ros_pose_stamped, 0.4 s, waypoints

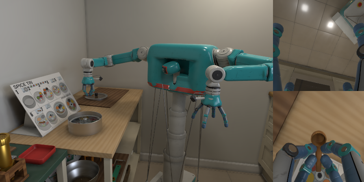R 383 -505 122, 0 -1 -100, 98 21 0, 13, tips 0 -13 123, 14 0 122, 0 13 122, -13 0 122. L 375 311 148, 0 0 -100, 0 -100 0, 126, tips 0 73 123, 73 0 123, 0 -73 123, -73 0 123. Base. Camera 1222 518 492, -78 -57 -26, -59 80 2
right_pose: {position: {x: 0.3826, y: -0.5051, z: 0.1220}, orientation: {x: 0.628, y: 0.778, z: -0.002, w: 0.001}}
right_gripper: {position: 0.0131}
right_thumb: {thumb_x: 0.0000, thumb_y: -0.0131, thumb_z: 0.1226}
right_index: {index_x: 0.0136, index_y: 0.0000, index_z: 0.1224}
right_middle: {middle_x: 0.0000, middle_y: 0.0134, middle_z: 0.1225}
right_ring: {ring_x: -0.0131, ring_y: 0.0000, ring_z: 0.1225}
left_pose: {position: {x: 0.3750, y: 0.3105, z: 0.1482}, orientation: {x: -1.000, y: -0.001, z: 0.000, w: 0.000}}
left_gripper: {position: 0.1261}
left_thumb: {thumb_x: 0.0000, thumb_y: 0.0727, thumb_z: 0.1231}
left_index: {index_x: 0.0728, index_y: 0.0000, index_z: 0.1231}
left_middle: {middle_x: 0.0000, middle_y: -0.0728, middle_z: 0.1231}
left_ring: {ring_x: -0.0728, ring_y: 0.0000, ring_z: 0.1231}
base: {forward: 0.0000, left: 0.0000, turn_left: 0.000}

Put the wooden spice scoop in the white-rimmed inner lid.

right_pose: {position: {x: 0.4459, y: -0.4191, z: 0.1207}, orientation: {x: 0.439, y: 0.898, z: -0.001, w: 0.000}}
right_gripper: {position: 0.0003}
right_thumb: {thumb_x: 0.0000, thumb_y: -0.0065, thumb_z: 0.1195}
right_index: {index_x: 0.0036, index_y: -0.0010, index_z: 0.1174}
right_middle: {middle_x: 0.0000, middle_y: 0.0044, middle_z: 0.1185}
right_ring: {ring_x: -0.0032, ring_y: -0.0010, ring_z: 0.1175}
left_pose: {position: {x: 0.3750, y: 0.3106, z: 0.1482}, orientation: {x: -1.000, y: 0.000, z: 0.000, w: 0.000}}
